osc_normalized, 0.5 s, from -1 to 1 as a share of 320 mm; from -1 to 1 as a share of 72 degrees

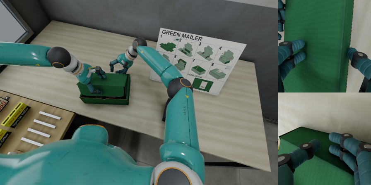R 567 21 70, -13 61 -78, -3 -79 -62, 14, tips 0 -16 145, 12 15 147, -12 15 146. L 431 56 143, 14 -37 -92, -99 -6 -13, 68, tips 0 44 145, 12 -40 146, -12 -40 146. Base. Camera 99 -154 706, 47 3 -88, 8 -100 1

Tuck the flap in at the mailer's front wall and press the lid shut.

[0.000, 0.000, 0.000, 0.000, 0.000, 0.000, 0.78, 0.000, 0.000, 0.000, 0.000, 0.000, 0.000, 0.000, 0.000, 0.000, -0.027, -0.001, -0.080, 0.005, -0.096, 0.004, 0.15, 0.000, -0.004, 0.001, 0.000, 0.000, 0.000, 0.000, 0.000, 0.000, 0.000, 0.000, 0.000]
